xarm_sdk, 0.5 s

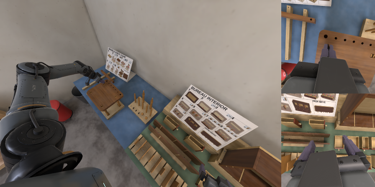R 410 -248 386, 60 -3 -80, 19 -97 18, 94. L 371 751 259, 38 1 -92, 1 -100 0, 6. Base. Head 46 57. Camera 209 50 997, 38 39 -84, 72 -69 0
right.set_servo_cartesian([409.6, -247.7, 385.9, 167.6, -34.9, 18.3])
right.set_gripper_position(850)
left.set_servo_cartesian([371.2, 750.7, 259.4, -179.8, -22.4, 0.3])
left.set_gripper_position(55)
base.move(0.0, 0.0, 0.0)
head.move(46.1, 57.0)

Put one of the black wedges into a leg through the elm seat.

left.set_servo_cartesian([360.3, 749.7, 250.7, -179.7, -29.1, 0.3])
left.set_gripper_position(57)
base.move(0.0, 0.2, 0.0)
head.move(46.2, 57.0)
